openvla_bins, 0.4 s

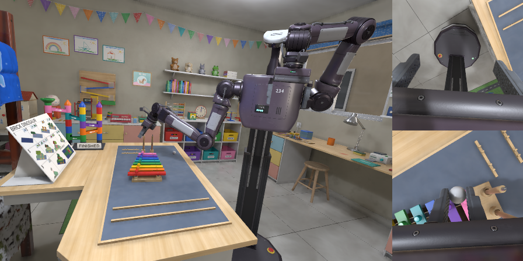R -351 31 1217, -58 78 22, 12 -19 97, 24. L 326 -100 693, -9 97 20, -96 -14 24, 110. Base. Camera 484, 10 -97 -20

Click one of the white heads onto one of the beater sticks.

132 104 172 123 174 137 0 128 128 128 128 128 128 255 128 128 128
